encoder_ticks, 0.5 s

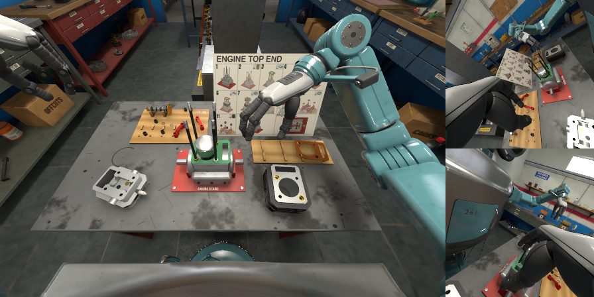R joints 68 28 -34 99 115 -101 -29, 404 -98 233, -38 18 -91, -21 94 28, 74, tips 15 2 125, 21 91 125, 4 91 125. L joints 96 75 -48 109 116 -90 -19, 431 315 328, 0 0 -100, -50 87 0, 11, tips 15 -28 125, 15 -65 126, 6 -43 74. Torso joints 213. Base. Head 0 55. Camera 181 0 495, 57 0 -82, 0 -100 0
2823,2371,1666,3178,3355,898,1720,74,15,2,125,21,91,125,4,91,125,3142,2904,1506,3288,3363,1024,1836,11,15,-28,125,15,-65,126,6,-43,74,213,0,0,2048,2049,2673

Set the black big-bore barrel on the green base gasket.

2892,2422,1496,3103,3464,844,1419,74,15,2,124,21,91,125,4,92,125,3142,2903,1506,3287,3363,1024,1836,11,15,-29,125,15,-64,126,6,-43,75,213,0,0,2048,2048,2674
